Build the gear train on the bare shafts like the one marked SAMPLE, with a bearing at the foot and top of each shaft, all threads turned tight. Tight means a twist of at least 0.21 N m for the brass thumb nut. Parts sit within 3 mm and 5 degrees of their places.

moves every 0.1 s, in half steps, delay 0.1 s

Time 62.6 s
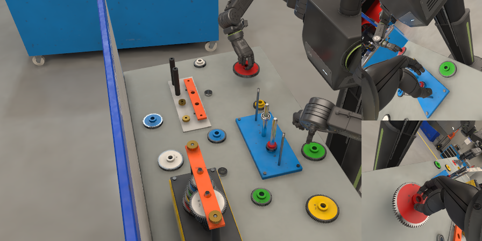C543 R551735575500600500554500416019t513524604i521558606m504554605r492533549l482534545e579677652 L584717454500600500496500400043t512489605i520433605m505432605r492467555l482467550e645676402

R512394403 L533576387498478500500
R512396401 L529580388498478500500e554486519
R514402395 L523586390498478500500e531482511
R513410389t503529487i496480493r499501499 L521590392498480500500e516486506
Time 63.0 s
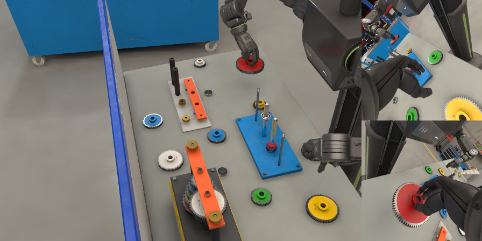C543 R552718559500600500555500416019t513524604i522557606m504554605r492534548l482535543e567670645 L588729436500600501508501400043t512489605i520433605m505432605r492467555l482467550e659677406

R514422381 L518584401498482500500e504494500
R512434375 L514572415498484500500e498500498
R513446369 L512554437496488500500e494500497
R515460365 L508534459496492500500e494500497
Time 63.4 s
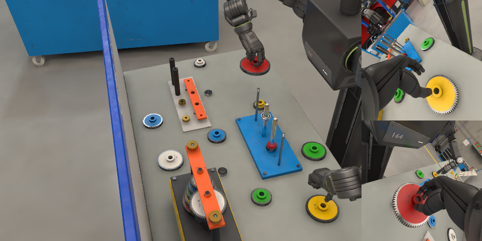C543 R554707539500600501555501417019t512524604i522557606m504554605r491535547l482535543e553659632 L590743420500600501519501402043t512489605i520433605m505432605r492467555l482467550e661675407

R516472363 L506518478498496500500e496498498
R516486361 L505508492
R514496361
R514506363
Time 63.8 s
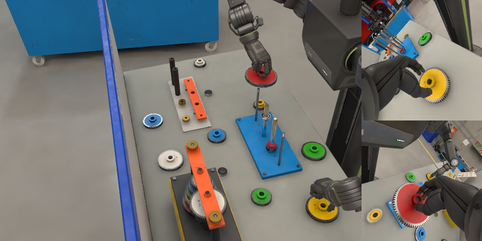C543 R556703516500600501555501417019t512524604i522557606m504554605r491535547l482535543e541650610 L591746416500600500521500402043t512489605i520433605m505432605r492467555l482467550e660675406

R512508377
R510508402 L502498502
R507504432
R504500460
